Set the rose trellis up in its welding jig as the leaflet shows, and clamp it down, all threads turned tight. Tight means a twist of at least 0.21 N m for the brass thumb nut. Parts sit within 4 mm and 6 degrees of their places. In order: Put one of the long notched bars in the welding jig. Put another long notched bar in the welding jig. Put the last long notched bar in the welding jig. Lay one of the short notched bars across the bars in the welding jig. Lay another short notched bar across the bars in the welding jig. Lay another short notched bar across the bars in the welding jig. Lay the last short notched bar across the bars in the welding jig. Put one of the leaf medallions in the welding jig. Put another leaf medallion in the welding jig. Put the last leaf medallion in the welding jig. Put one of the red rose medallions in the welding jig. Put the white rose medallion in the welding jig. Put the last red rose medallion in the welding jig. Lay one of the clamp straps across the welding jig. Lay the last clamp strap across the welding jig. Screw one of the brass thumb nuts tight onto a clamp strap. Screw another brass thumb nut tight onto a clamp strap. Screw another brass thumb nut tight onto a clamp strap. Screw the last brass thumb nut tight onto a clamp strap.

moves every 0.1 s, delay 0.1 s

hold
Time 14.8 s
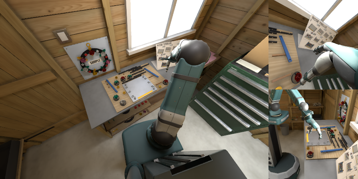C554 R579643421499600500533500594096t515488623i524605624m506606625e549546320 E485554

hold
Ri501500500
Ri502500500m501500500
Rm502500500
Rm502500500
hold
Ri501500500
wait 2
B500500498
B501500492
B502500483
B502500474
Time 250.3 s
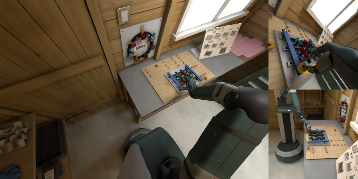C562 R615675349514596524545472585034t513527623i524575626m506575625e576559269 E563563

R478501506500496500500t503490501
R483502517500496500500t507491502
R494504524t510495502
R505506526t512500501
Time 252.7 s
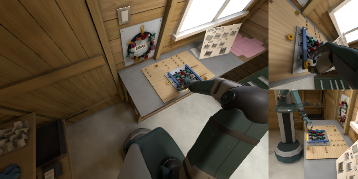C562 R609676349521598502520494598035t510525623i524575626m506575625e572557269 E563563

R501501523522517510500t510491502
R515503519519515508500t514500501
R522507513512510504500t515510501
R522510506506506501500t514519501
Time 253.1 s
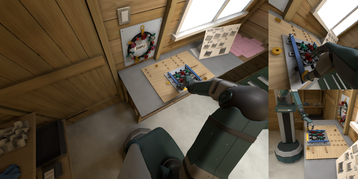C562 R612673357512597521540476588064t512496624i524575626m506575625e573559271 E563563

R518511496504504499500t509528500
R512511488504503498500t504534499
R502511482504502498500t501538498
R494510484504500498500t496536497
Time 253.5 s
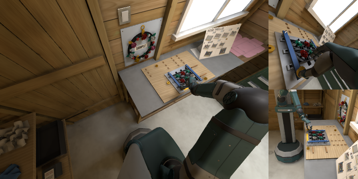C562 R616673352512597521546476586057t529503624i524575626m506575625e576559269 E563563

R486509491503498498500t494531496
R484507503502496498500t493524496
R485505515502496498500t493518496
R492504524502496498500t494514497
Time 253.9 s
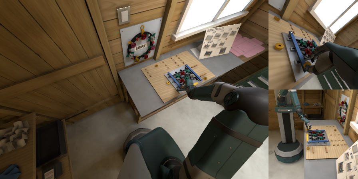C562 R609675349512597522543475587036t519524623i524575626m506575625e574556268 E563563

R503504529502498499500t495513497
R514502524502500499500t493508499
R520499512501502500500t498489503
R520499500501503500500t500483504
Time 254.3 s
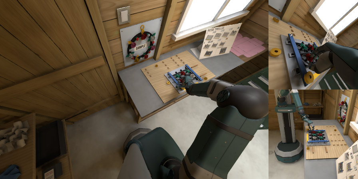C562 R611676357512596524541473587024t514536621i524575626m506575625e573561271 E563563

R518500489501504500500t501484503
R510501480t501490501
R499500476500502500500
R488501479500500500500
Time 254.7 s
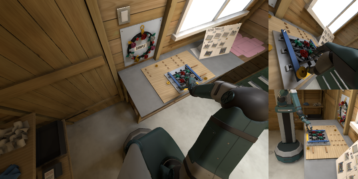C562 R617675353514596524545472585037t514523624i524575626m506575625e576561270 E563563

R480502486500498500500t502492501
R477501498499496500500t505491501
R480502512499496500500t509492501
R490501522500497500500t509498501
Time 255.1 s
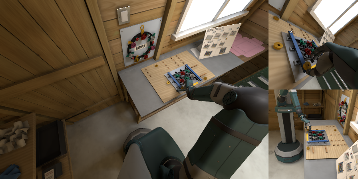C562 R609675349513596524542473587046t512515624i524575626m506575625e574557269 E563563

R501501525t506503500
R511500521t502505500
R519500512500502500500t499506500
R522500500500504500500t497505500
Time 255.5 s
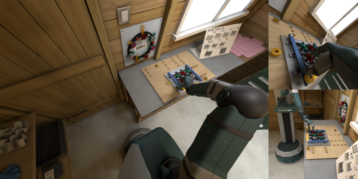C563 R611676357512596524541473587045t521515625i524575626m506575625e574561271 E563563

R519500488500504500500t494503500
R510501479500503500500t494501500
R498501475t494498500
R487503480491493495500t496495500
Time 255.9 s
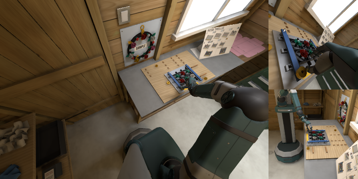C562 R617676353513596524545473585036t516524624i524575626m506575625e576561270 E563563

R477507489475477488500t498492500
R478508496472473488500t501491501
R487504500483483493500t502495500
Rt502499500
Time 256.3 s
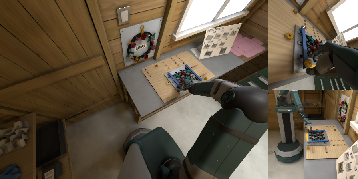C563 R610678347523597501518495598043t513517624i524575626m506575625e574558269 E563563

R499499500t502501500
hold
Rt501502500
hold
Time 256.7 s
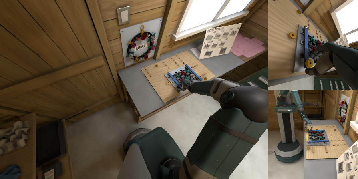C563 R610678347523597500516496599043t515517624i524575626m506575625e573558269 E563563

R496499505503503502500
R488496515510508506500
R491495521516513509500
R505494522521517510500
